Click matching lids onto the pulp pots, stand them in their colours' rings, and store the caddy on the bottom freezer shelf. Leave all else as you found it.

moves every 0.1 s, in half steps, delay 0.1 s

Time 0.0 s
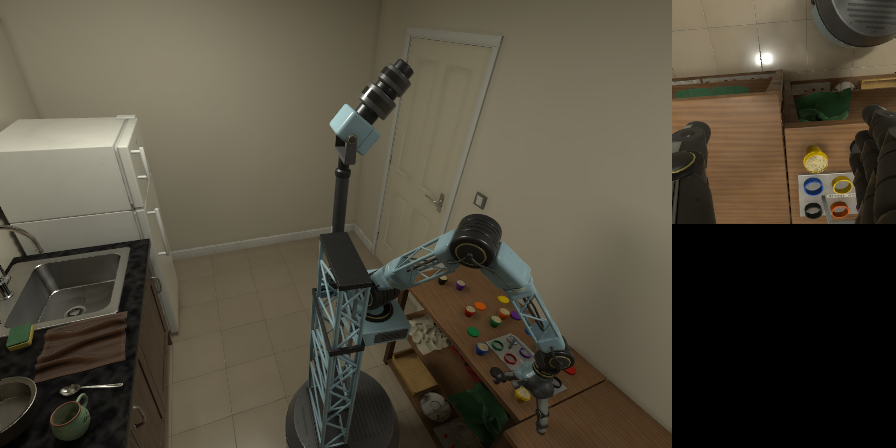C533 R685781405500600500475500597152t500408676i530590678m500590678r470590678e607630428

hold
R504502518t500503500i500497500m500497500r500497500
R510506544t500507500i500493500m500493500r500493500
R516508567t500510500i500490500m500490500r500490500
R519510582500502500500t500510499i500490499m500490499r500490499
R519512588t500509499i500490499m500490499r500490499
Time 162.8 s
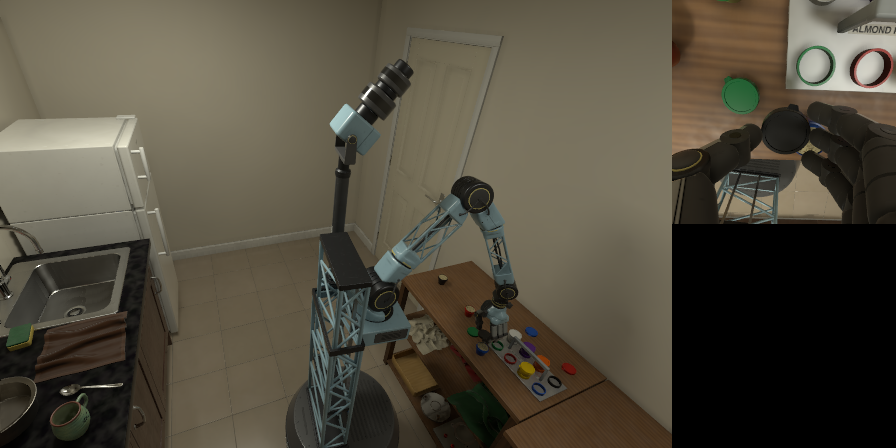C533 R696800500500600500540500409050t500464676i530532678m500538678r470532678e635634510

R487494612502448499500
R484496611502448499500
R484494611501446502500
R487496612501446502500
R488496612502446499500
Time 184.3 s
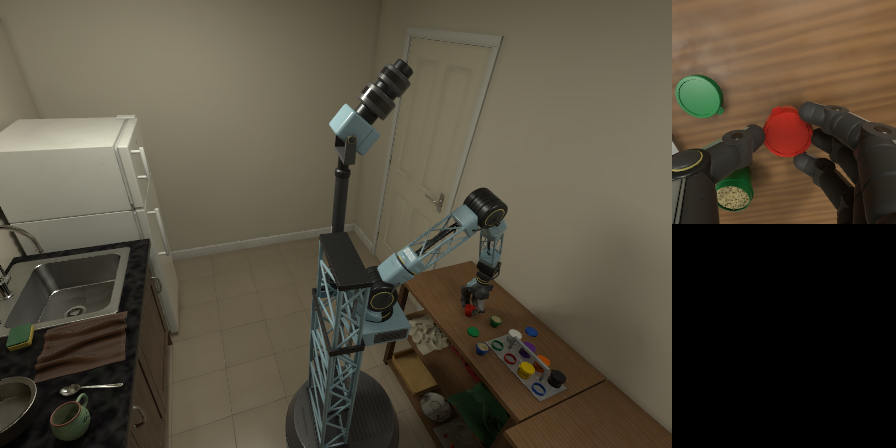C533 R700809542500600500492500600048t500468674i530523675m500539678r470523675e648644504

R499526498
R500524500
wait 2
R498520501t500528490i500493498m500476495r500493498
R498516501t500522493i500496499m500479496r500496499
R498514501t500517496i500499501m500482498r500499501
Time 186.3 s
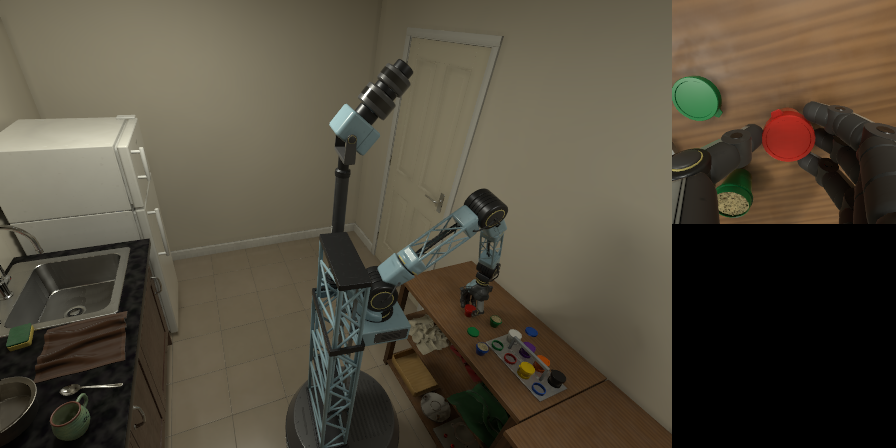C533 R700811542500600500493500600051t500467675i530528677m500541679r470528677e649645504

R500474500t500510498r500499500
R500444496500498500500t500511497m500486498
R510424469500490500500m500485497
R520426440500480500500i500498499r500498499
R532442414501472502500
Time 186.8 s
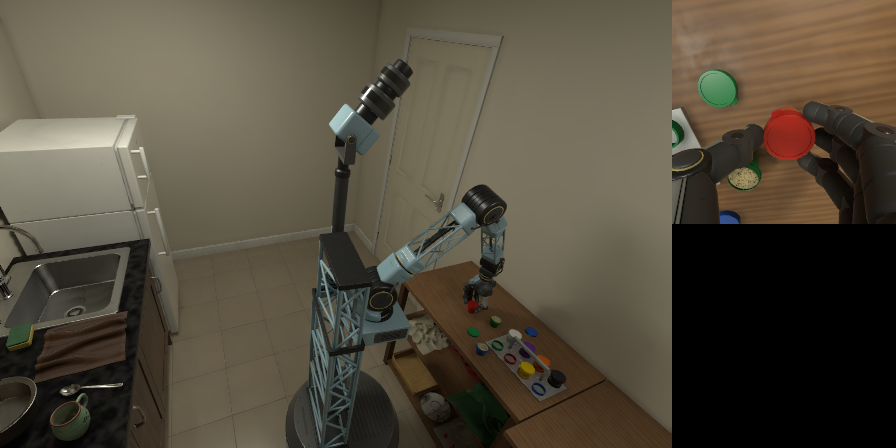C533 R701799538501600500488500599050t500467675i530528677m500541679r470527677e644639500

R535456402501468502500
R536466394500466500500
R536466394500466500500
R535466395498466501500
R535466395498466501500
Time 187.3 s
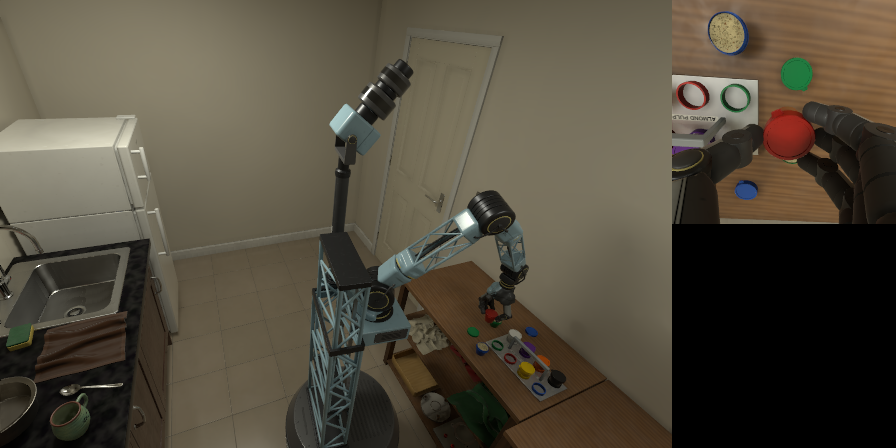C533 R710788512500600500459500591050t500467675i530527677m500541679r470527677e640634478

R537468396500464500500
R537472396500464500500i500499500r500500501
R535492397500466500500
R533512405499470498500
R525530426499478498500
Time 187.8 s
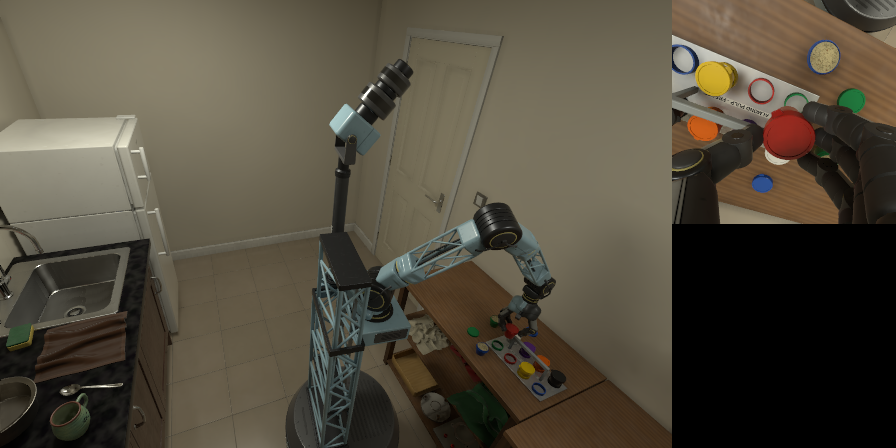C533 R719782485500600500432500573050t500467675i530528677m500541679r470527678e637636459

R515534453500484500500
R508522481
R504508494
hold
hold
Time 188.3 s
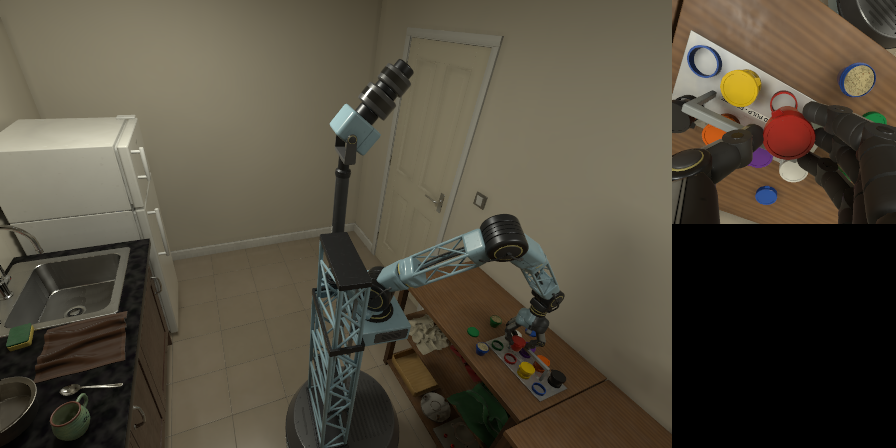C533 R723788476500600500425499566050t500467675i530528677m500541679r470527678e641641451

R503524501
R505548502
R507566501
R506566499
R502558499499500498500
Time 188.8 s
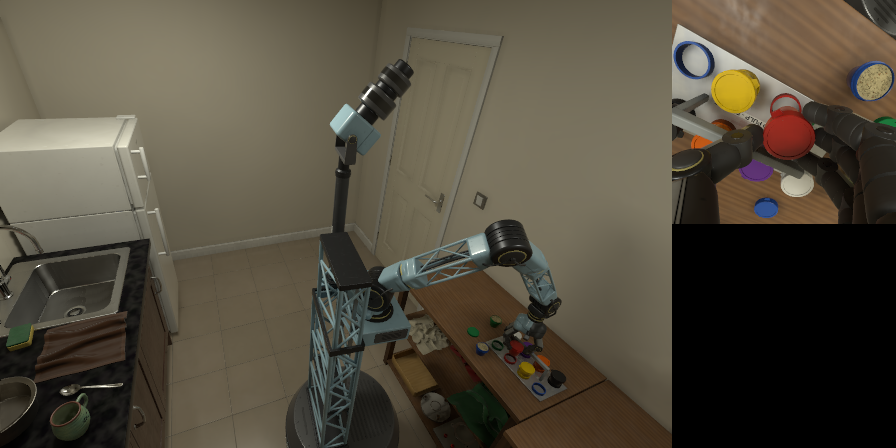C533 R724798476499600500425499567050t500467675i530528677m500541679r470527678e645646451

R500546500
R500534500
R499526498
R499516498
hold
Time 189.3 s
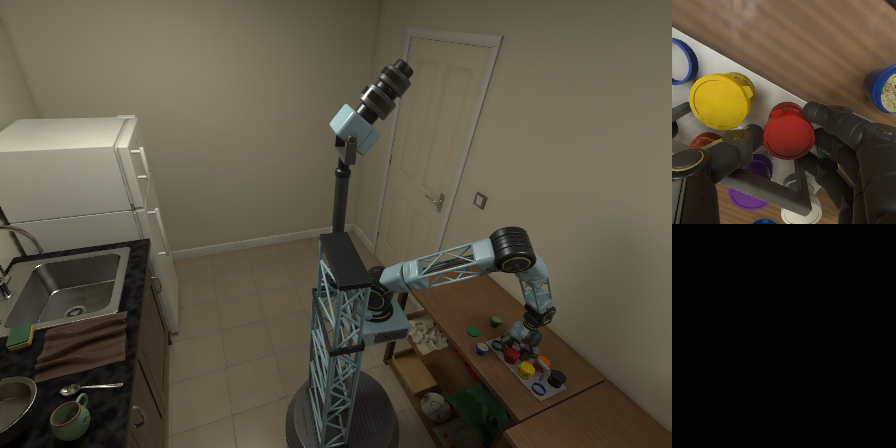C533 R724808476500600500425500567050t500467675i530528677m500541679r470527678e651652452

Ri500500501m500484497r500499499
hold
Rt500508498m500488498
Rt500503499i500500499m500496499r500500501
R498500501t500499500i500500499m500501500r500501501
Ri500501499
Rt500499500m500501500r500502500
Ri500502500m500501500r500502500
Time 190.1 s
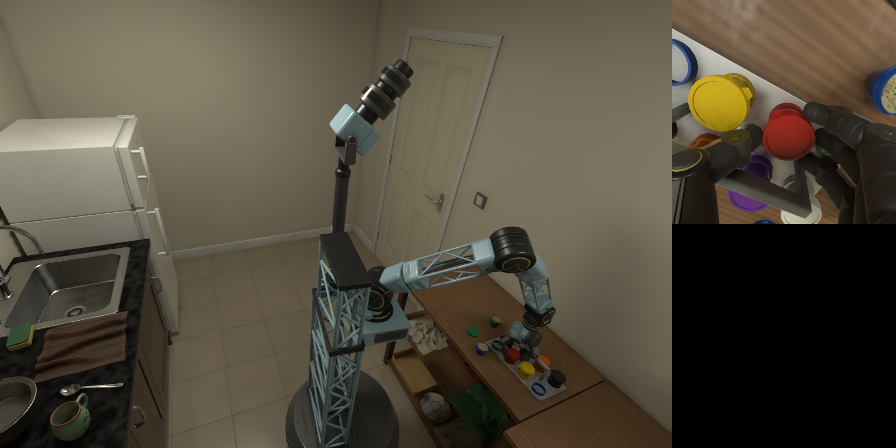C533 R724808476500600500425500567053t500466675i530528677m500542679r470527678e651652452

Rt500497500i500504500m500503500r500504500
Rt500493500i500510501m500506500r500509500
Rt500490501i500510501m500505500r500511500
Rt500494501i500508501m500502499
Rm500498499r500505500
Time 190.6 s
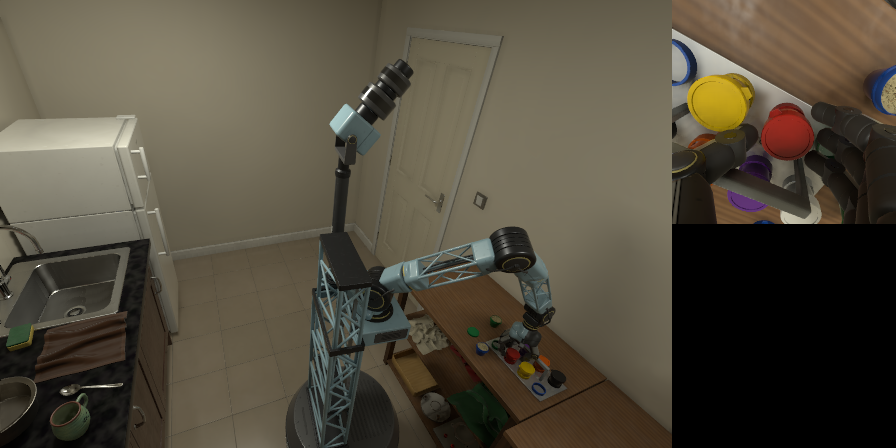C533 R724808476500600500425500567065t500459675i530538678m500547679r470538678e651652452

Rt500498500i500502500m500497499
Rt500498500m500497500
R501500502i500501500m500497500
R499500503m500497500
Rm500497500
R499496503
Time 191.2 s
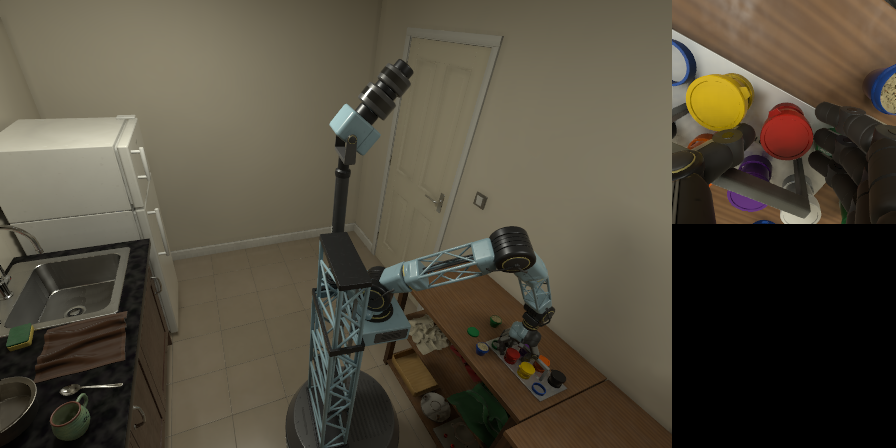C533 R724808476501600500426500567063t500457676i530541678m500543678r470540678e651652452

R498488501
R498474501
R500446500
R497422504t500501500
R481424525
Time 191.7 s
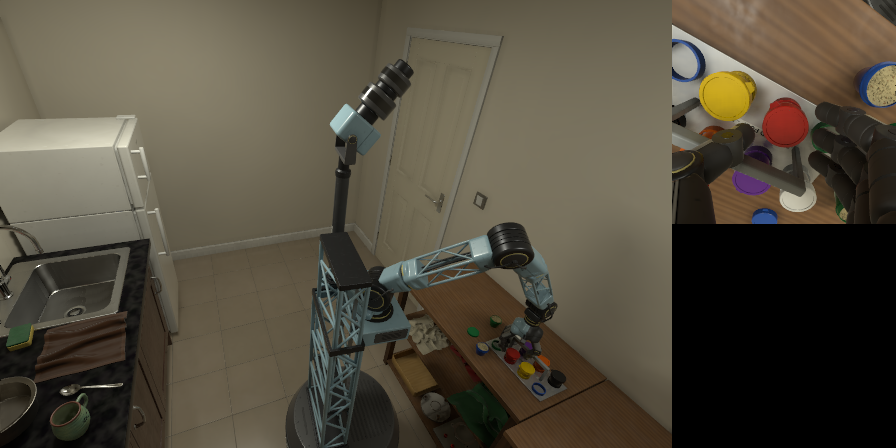C533 R724800476501600500425500567062t500456676i530541678m500541678r470540678e648648452

R462448551
R446476574501498502500
R436494585
R434514589
R437528587
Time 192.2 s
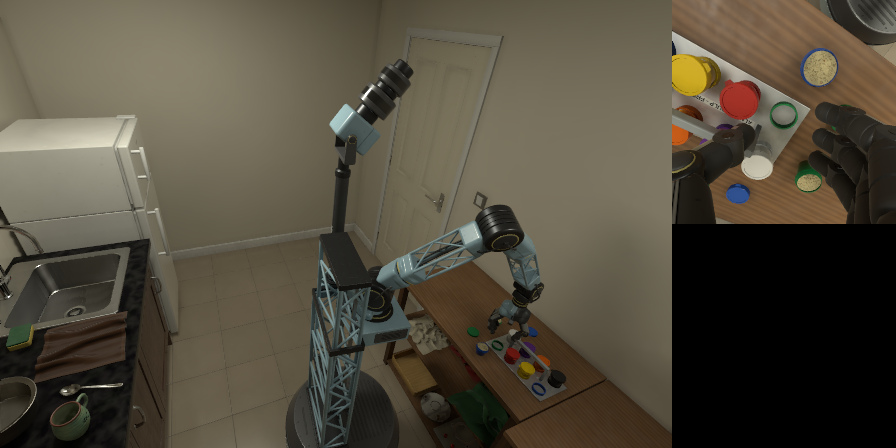C533 R711791493500600500425500566061t500457676i530541678m500541678r470540678e640637459

R438540584498498501500
R442542578
R453534564
R466524545
R482514522
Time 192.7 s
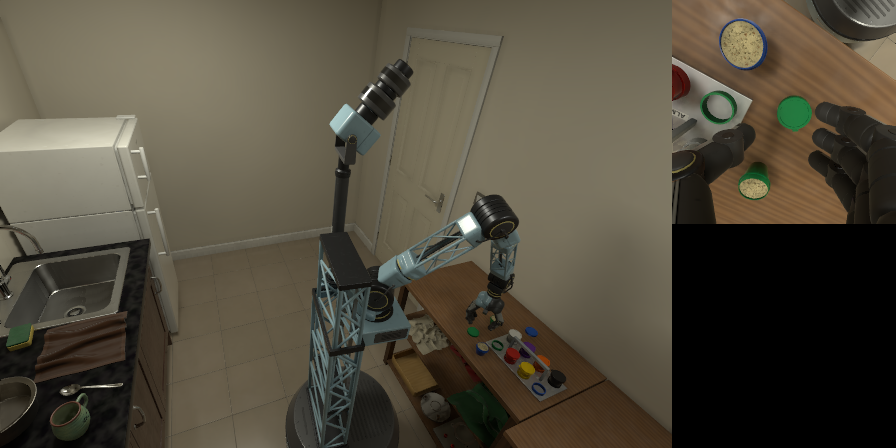C533 R698800511500600499424501565061t500457676i530541678m500541678r470540678e642636474

hold
R500500500
hold
R500504500t500498500i500502500m500501500r500502500
R498528501t500496500i500504500m500504500r500504500
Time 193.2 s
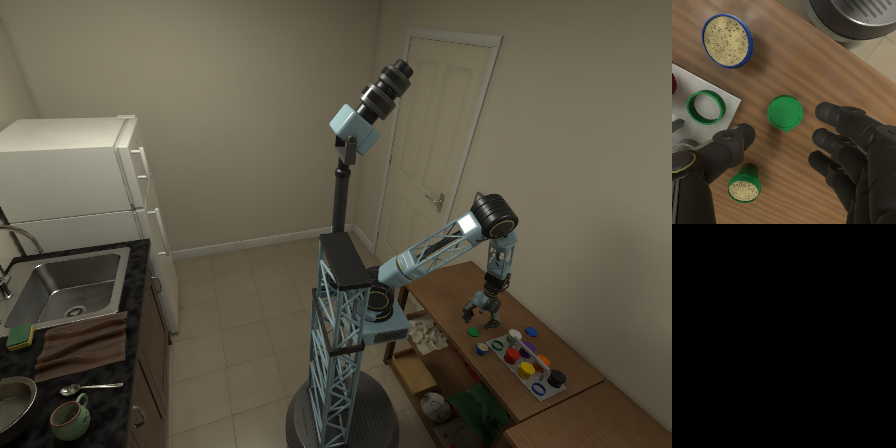C533 R695802514500600499424501565061t500457676i530541678m500541678r470541678e642637476

R498552501i500504500r500504500
R498560501
R498556501m500501500
R498546501
R500538500
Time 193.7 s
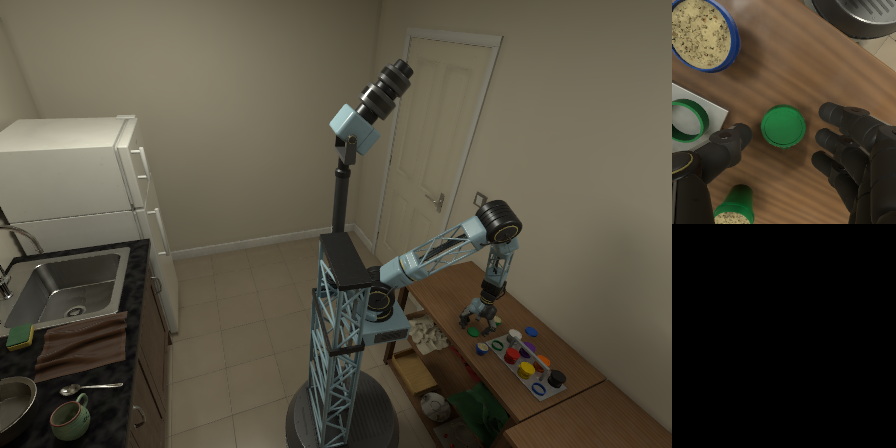C533 R695815514500600499424500565068t500453676i530544678m500545678r470544678e650643480

R500520500
hold
hold
R500502500500500500500t500502500i500498500m500498500r500498500
Rt500505500i500495500m500495500r500495500
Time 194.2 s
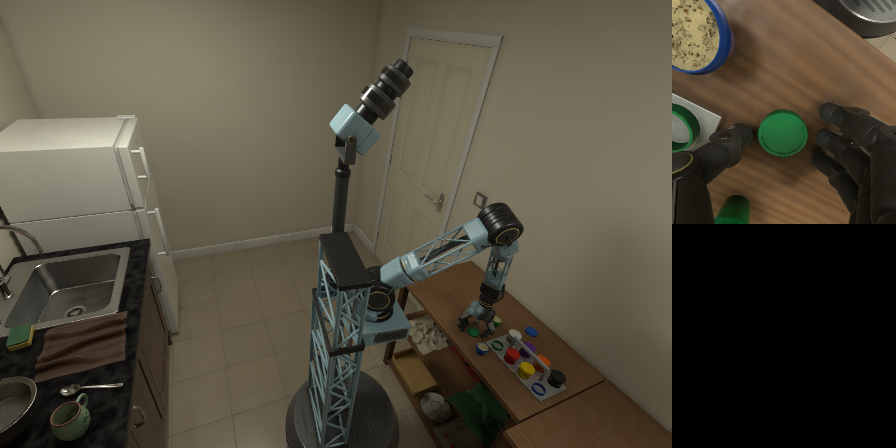C533 R695818514500600500424500565068t500453676i530545678m500545678r470544678e653646481

Rt500509500i500492500m500492500r500492500
R500500500t500511500i500490500m500489500r500490500
Rt500503500i500499500m500499500r500499500
Rt500505499i500497500m500498500r500498500
Rt500505499m500498500r500498500
Ri500497500
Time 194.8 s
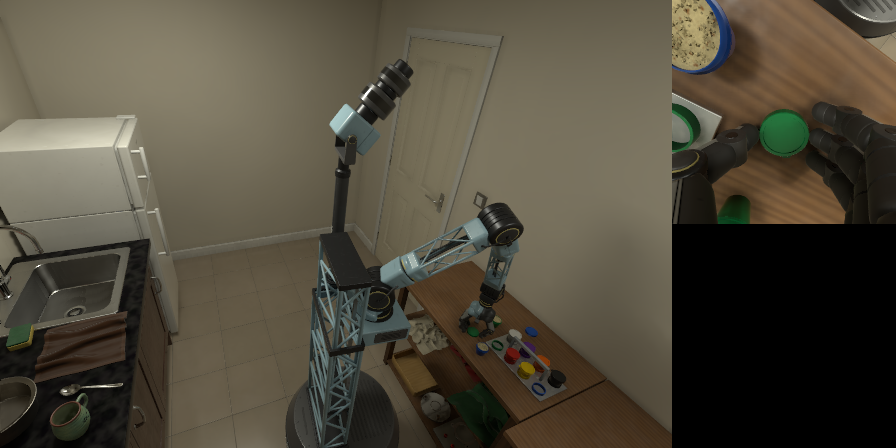C533 R695818514500600500424500565054t500461676i530537678m500538678r470537678e653646481

Rm500497500r500497500
Rt500504500i500498500m500496500
Ri500498500r500498500
R499502498m500495500
Rt500504499i500498500r500498500
R500504500t500505499
R500500500
R503476501
